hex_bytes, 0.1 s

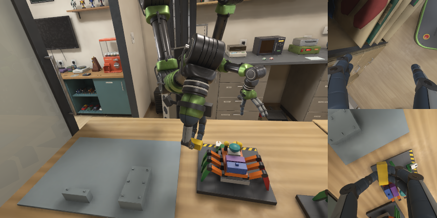R 59 305 353, 3 100 9, 50 -9 86, 14, tips 0 -15 144, 12 16 146, -12 16 146. L 473 514 803, 19 91 -37, -40 42 81, 126, tips 0 75 145, 12 -74 147, -12 -74 147. Base. Camera 1312, -4 48 87, 100 8 0

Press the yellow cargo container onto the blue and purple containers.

6BD8028127FA80572CFFF800800800800800800800800800800800800800800800000800800800800800800800800800800800800
